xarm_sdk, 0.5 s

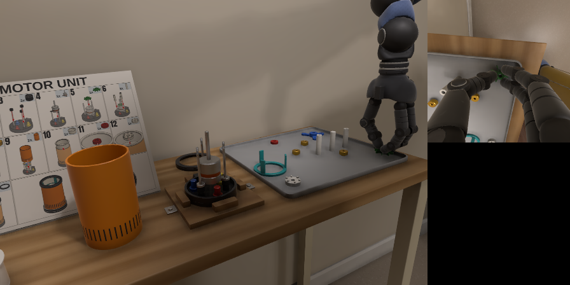R 341 -482 39, -1 0 -100, -94 33 1, 6, tips 0 -15 176, 15 14 178, -15 14 178. Base. Camera 163 308 307, 68 -66 -32, -71 -70 -7
arm.set_servo_cartesian([340.5, -482.4, 39.3, 179.6, -0.4, -109.3])
arm.set_gripper_position(35)
arm.move_thumb(0.0, -14.8, 176.2)
arm.move_index(15.2, 14.1, 178.2)
arm.move_middle(-15.2, 13.9, 177.8)
base.move(0.0, 0.0, 0.0)

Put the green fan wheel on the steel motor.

arm.set_servo_cartesian([378.1, -411.4, 80.3, 179.8, -0.3, -119.4])
arm.set_gripper_position(0)
arm.move_thumb(0.0, -10.1, 174.4)
arm.move_index(15.2, 8.8, 176.3)
arm.move_middle(-15.2, 10.5, 176.1)
base.move(0.1, 0.0, 0.0)
